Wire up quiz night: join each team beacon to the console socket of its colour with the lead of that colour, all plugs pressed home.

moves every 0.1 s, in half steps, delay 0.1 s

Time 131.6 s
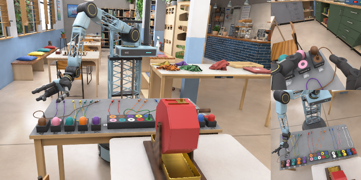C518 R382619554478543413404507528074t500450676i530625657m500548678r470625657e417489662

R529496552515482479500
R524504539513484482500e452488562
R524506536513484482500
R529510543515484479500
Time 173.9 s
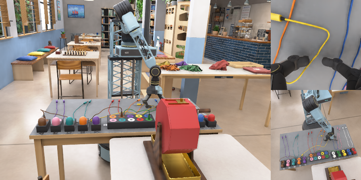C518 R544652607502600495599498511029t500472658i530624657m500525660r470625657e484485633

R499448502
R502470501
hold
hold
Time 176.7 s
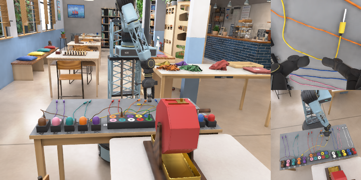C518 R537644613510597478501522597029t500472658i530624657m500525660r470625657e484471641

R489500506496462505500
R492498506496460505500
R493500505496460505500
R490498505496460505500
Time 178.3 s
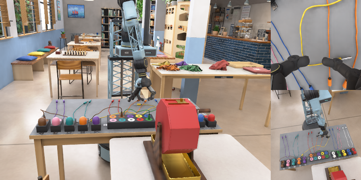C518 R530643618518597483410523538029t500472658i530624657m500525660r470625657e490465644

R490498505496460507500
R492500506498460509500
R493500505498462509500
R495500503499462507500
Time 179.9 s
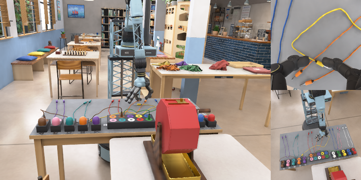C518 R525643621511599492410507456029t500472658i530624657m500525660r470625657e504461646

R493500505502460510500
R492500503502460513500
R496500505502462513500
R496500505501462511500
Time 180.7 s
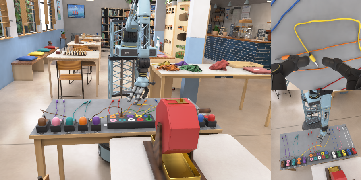C518 R523643623499600498448498415029t500472658i530624657m500525660r470625657e519461649

R493500505504462514500
R496500505504462514500
R496500505504462514500e543504511
R495506509504462514500
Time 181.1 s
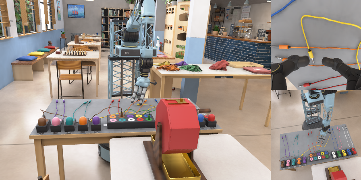C518 R521643623491600499473497404029t500472658i530624657m500525660r470625657e528461651

R494514513502464513500
R494528519502472510500
R495536522502482507500
R495526515
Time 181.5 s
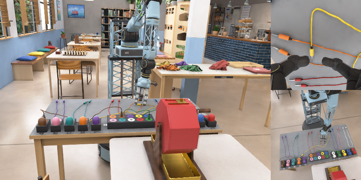C518 R520646627484599499495498400029t500472658i530624657m500525660r470625657e538466651

R499510504
R499500502500500500500
hold
hold
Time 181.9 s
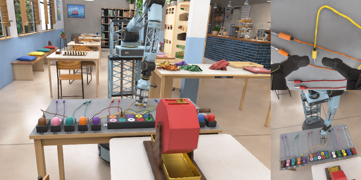C518 R520649628483599499497498400029t500472658i530624657m500525660r470625657e539467651

R500524503t500504500m500496500
R499546504500502500500t500506500m500495500
R500552503500504500500m500495500
R500536500t500504500m500495500
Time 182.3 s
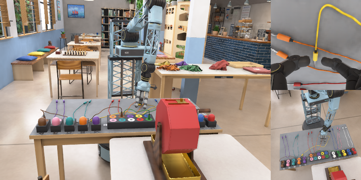C518 R520655628483598499497499400022t500476658i530624657m500521660r470625657e541474648

R499516502t500503500m500495500
R500506500500502500500t500503500m500495500
Rm500495500
Rt500503501m500496501
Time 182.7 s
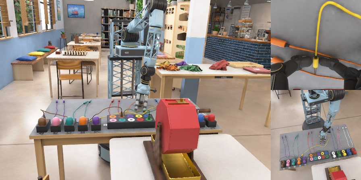C518 R520658629483599500495499400012t500480657i530624657m500516660r470625657e542476647

Rm500496501
R498504499t500499500i500499501m500499499r500499501
Rt500501499i500496503m500496498r500495504
Rt500502498i500493506m500494496r500493506
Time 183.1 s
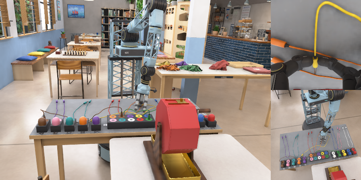C518 R520658629483599500495499400009t500481657i530624657m500514660r470625657e542476647

Ri500493506r500492506
R500502500500500500500t500504499i500492506m500493497r500492506
R500496500r500492506
R500490500i500492506m500494498r500492505
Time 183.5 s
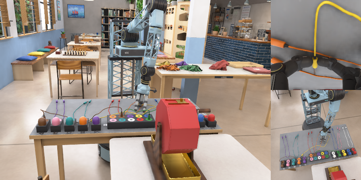C518 R520658628483599498495498400008t500481657i530622659m500512659r470615665e542476647

R499480502t500505499i500492506m500494498r500492505
R499472502i500492506m500493497r500492505
R500466500i500492505r500492505
R500466500t500505498i500492505r500492505
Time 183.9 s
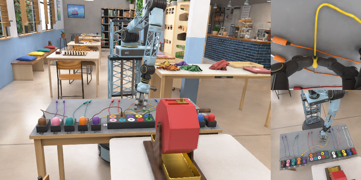C518 R520654628483599499495498400007t500482658i530612666m500512660r470605671e540471649

R500476500i500492505r500492504
hold
Ri500493504
Ri500493504r500498501
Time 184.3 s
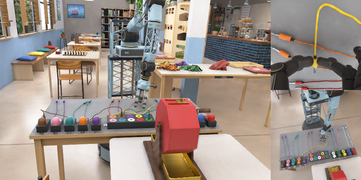C518 R520650628483599499495498400007t500482658i530604671m500512660r470597675e539468651

hold
R504494498497502500500t500506497i500494503m500490495
R518480489492510501500t500507496m500489494
R531464482486518501500
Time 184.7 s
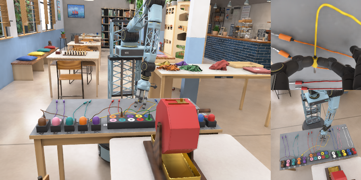C518 R520649628483599498494497400006t500482658i530596675m500512660r470595676e541467652

R541452474481524497500m500489494
R543450471481528489500
R539458473483528480500
R532468478485526474500
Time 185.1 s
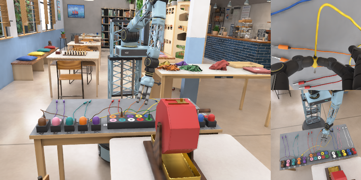C518 R528640622486598489476486404006t500482657i530595676m500512660r470595676e544459660

R527476481489524470500
R524480484493522468500
R520484483493520468500
R519486484493518468500
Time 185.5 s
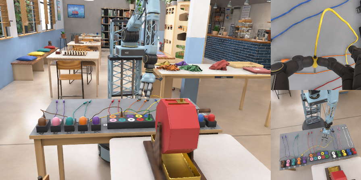C518 R534635619501599483459485410006t500482657i530595676m500512660r470595676e531455657

R523484485493518468500
R526482482492520467500e393500477
R531480479488524468500e422502483
R538478477487526473500e453502491
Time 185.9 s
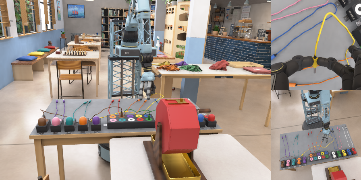C518 R539632615518595476445490417006t500482657i530595676m500512660r470595676e510453653

R535478477487524481500e487500500
R528482482489520488500e516496506
R530482484490518494500
R534480482487522497500
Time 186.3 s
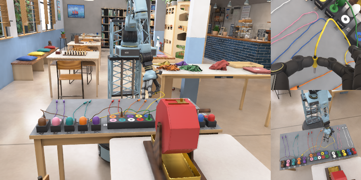C518 R546627610526589463429492430006t500482657i530595676m500512660r470595676e510453654

R541476477483526501500e587490527
R545474475479530503500e593494530
R542476476479528506500e598498534
R538480480481526507500e601500536
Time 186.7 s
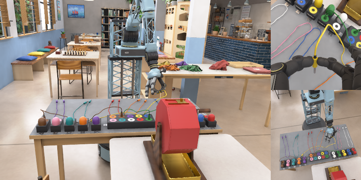C518 R553623605519585451419486443006t500482657i530595676m500512660r470595676e522451657

R533484483484522507500e595502537
R527486487486520507500e585506536
R527486484484522507500e573510531
R533482481479526509500e573516529
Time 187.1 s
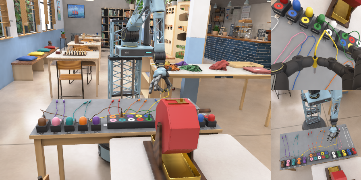C518 R560619601506579439411476461006t500482657i530595676m500512660r470595676e543452665

R538482480477528512500e585522533
R542480478475530510500
R538480480475528510500
R533482483479526509500
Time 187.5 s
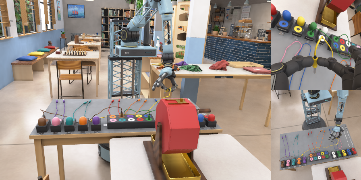C518 R567614596488568428407466483006t500482657i530595676m500512660r470595676e559457672

R526486485481522507500
R525490487484518507500
R527490478480518504500
R534486466476522500500
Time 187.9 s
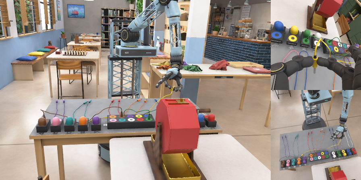C518 R571612594475559423408461499006t500482657i530595676m500512660r470595676e567461674

R540486453471524496500
R544486443468522494500
R545490433465518488500
R542492423465514483500
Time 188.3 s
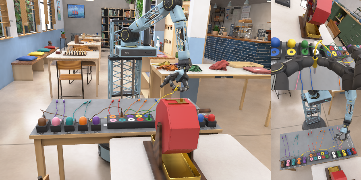C518 R580608583462543418409465523006t500482657i530595676m500512660r470595676e577474674

R539504420466510478500
R538520422466506478500
R530544434469504481500
R522566447473502482500
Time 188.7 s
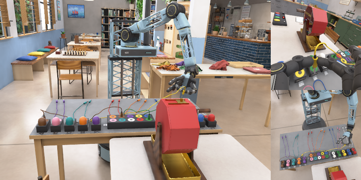C518 R587610567460529413408485537006t500482657i530595676m500512660r470595676e583490669

R513578464478502486500
R507582477484500488500e523602485
R503578487487500491500e519590493
R501566490490498494500
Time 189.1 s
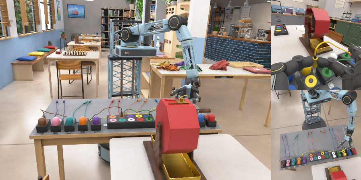C518 R590625560460520410409499540006t500482657i530595676m500512660r470595676e587511665

R501544493493498496500
R500520497
R500504500
hold
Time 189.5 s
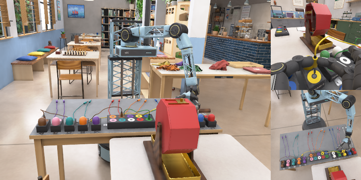C518 R590633558461516409408503540006t500482657i530595676m500512660r470595676e588518664

hold
hold
R500500500
R501510498t500513493i500504498m500480488r500504498
R503520500502500501500t500520487i500505498m500470478r500505498
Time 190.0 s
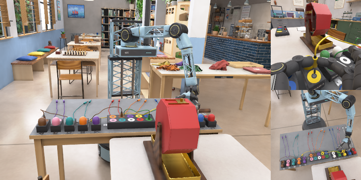C518 R590633558461516409408503540006t500482657i530595676m500512660r470595676e588518664

R503526500t500523484i500502499m500466473r500502499
R500524500t500522486i500498501m500467475r500498501
R498524499t500519488i500493503m500470479r500495502
R500528500t500515490i500491504m500474483r500493503
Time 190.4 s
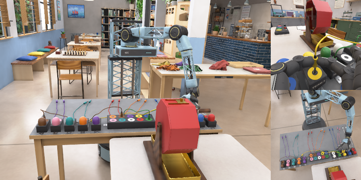C518 R590638558461517409408502540005t500484657i530597675m500512660r470597675e588524664

R502528501t500512492i500492503m500479487r500493503
R499532502t500513492i500497501m500478486r500496501
R500534500t500515491i500502499m500474483r500500499
R497540500t500517489i500504499m500471479r500503499
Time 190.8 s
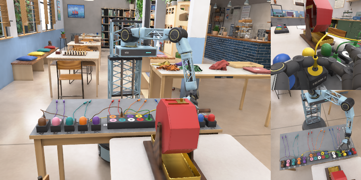C518 R590641558461516409408503540005t500484657i530589678m500512660r470590678e588527663

R498534499t500520487i500504499m500468476
Rt500522485i500503499m500465473r500503499
Rt500523484m500464471
hold
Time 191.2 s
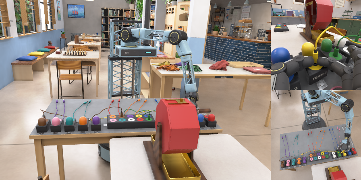C518 R590646558461517409408502540005t500484657i530594677m500512660r470594677e588531663

Rt500522484
Rt500513492m500477486
Rt500501499m500497499
Rt500499500m500500501
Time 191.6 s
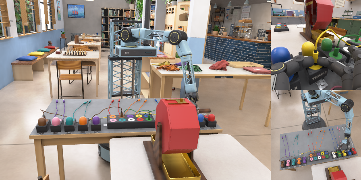C518 R591646559461517409408502540006t500483657i530594677m500512661r470594676e589531663

R498504496m500501500
R498504496t500499500
Rt500498500m500501500
Rt500494500m500504500
Rt500493501i500515492m500506500r500514493
